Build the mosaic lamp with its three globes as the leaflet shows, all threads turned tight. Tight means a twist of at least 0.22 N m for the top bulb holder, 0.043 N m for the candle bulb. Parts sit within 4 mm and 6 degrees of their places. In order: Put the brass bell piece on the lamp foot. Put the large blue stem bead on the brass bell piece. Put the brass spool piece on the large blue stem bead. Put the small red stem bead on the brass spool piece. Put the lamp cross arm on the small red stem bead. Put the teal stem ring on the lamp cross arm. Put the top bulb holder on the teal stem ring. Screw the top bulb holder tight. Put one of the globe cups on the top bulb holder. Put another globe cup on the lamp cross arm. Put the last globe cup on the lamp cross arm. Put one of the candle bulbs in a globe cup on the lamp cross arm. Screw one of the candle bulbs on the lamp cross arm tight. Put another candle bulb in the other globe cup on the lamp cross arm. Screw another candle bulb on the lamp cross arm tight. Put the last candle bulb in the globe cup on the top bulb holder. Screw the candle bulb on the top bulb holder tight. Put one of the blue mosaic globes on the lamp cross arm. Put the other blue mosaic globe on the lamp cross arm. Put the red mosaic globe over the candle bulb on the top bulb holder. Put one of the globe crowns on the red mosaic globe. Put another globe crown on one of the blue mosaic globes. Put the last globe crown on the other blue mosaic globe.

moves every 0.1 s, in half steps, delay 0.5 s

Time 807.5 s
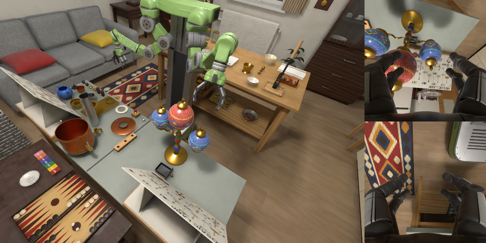C546 R376706615500600500586500449065t518460646i518540646m482540646r482460646e448662596 L543626402483591461592501461093t519555647i518446647m482446647r482554647e540615485

L542582569
L522578582
L502570593
L484558595
L472546589
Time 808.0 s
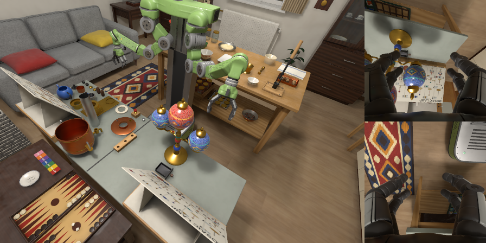C546 R376706615500600500586500449065t518460646i518540646m482540646r482460646e448662596 L564649411483591461592500461095t519555647i518445647m482445647r482556647e549633494

L471530571
L477520547
L487510522
L495504507
hold
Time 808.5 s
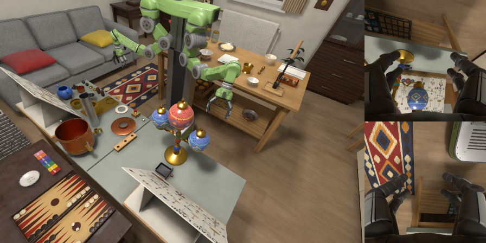C546 R376706615500600500586500449065t518460646i518540646m482540646r482460646e448662596 L566667433484590460592500462095t519555647i518445647m482445647r482556647e544649513

Le513528478
hold
hold
hold
L498500500
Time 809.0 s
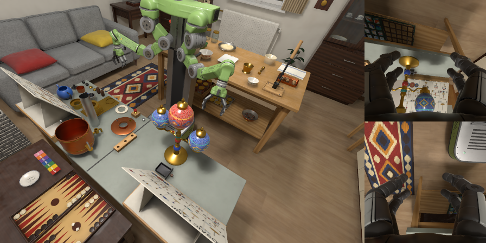C546 R376706615500600500586500449065t518460646i518540646m482540646r482460646e448662596 L562671442484591461592500461095t519555647i518445647m482445647r482556647e539654523

Le511530479
Le511530479
Le511530479
Le511530479
hold
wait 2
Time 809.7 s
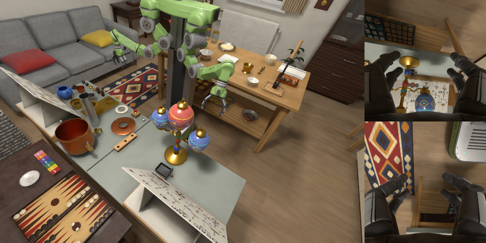C546 R376706615500600500586500449065t518460646i518540646m482540646r482460646e448662596 L562671442484591461592500461095t519555647i518445647m482445647r482556647e539654523

hold
hold
hold
hold
hold
